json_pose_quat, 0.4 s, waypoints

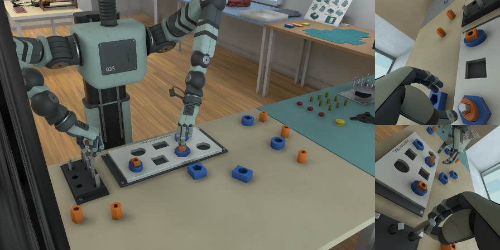R 465 -225 127, 1 0 -100, 33 94 0, 8, tips 13 29 104, 20 50 105, 5 48 105, -8 35 49. L 478 88 94, 0 -2 -100, -73 69 -2, 43, tips 12 -11 105, 20 -67 106, 5 -67 105, -8 -34 55. Base. Camera 1344 -406 698, -75 44 -49, 50 87 1
{"right": {"position": [0.465, -0.225, 0.127], "rotation": [0.003, 0.168, 0.986, 0.001], "gripper": 0.008, "thumb": [0.013, 0.029, 0.104], "index": [0.020, 0.050, 0.105], "middle": [0.005, 0.048, 0.105], "ring": [-0.008, 0.035, 0.049]}, "left": {"position": [0.478, 0.088, 0.094], "rotation": [0.002, 0.396, -0.918, 0.010], "gripper": 0.043, "thumb": [0.012, -0.011, 0.105], "index": [0.020, -0.067, 0.106], "middle": [0.005, -0.067, 0.105], "ring": [-0.008, -0.034, 0.055]}, "base": [0.000, 0.000, 0.000]}

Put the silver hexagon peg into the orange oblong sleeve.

{"right": {"position": [0.462, -0.129, 0.128], "rotation": [0.001, 0.227, 0.974, 0.001], "gripper": 0.000, "thumb": [0.013, 0.034, 0.103], "index": [0.019, 0.047, 0.104], "middle": [0.005, 0.047, 0.104], "ring": [-0.009, 0.035, 0.048]}, "left": {"position": [0.490, 0.193, 0.092], "rotation": [-0.002, 0.596, -0.803, 0.007], "gripper": 0.044, "thumb": [0.013, -0.011, 0.105], "ring": [-0.008, -0.034, 0.056]}}
